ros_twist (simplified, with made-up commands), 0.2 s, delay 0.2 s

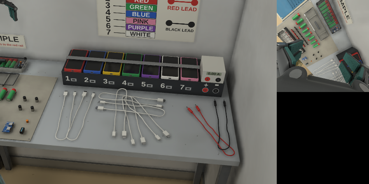R 580 -450 301, 0 0 -100, 0 -100 0, 112. Base. Camera -689 -154 974, 61 -47 -64, -59 -80 3

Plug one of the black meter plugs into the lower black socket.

twist: {linear: {x: -0.002, y: -0.002, z: 0.003}, angular: {x: 0.00, y: 0.00, z: 0.00}}
gripper: {position: 0.112}
cmd_vel: {linear: {x: 0.000, y: 0.000}, angular: {z: -0.37}}
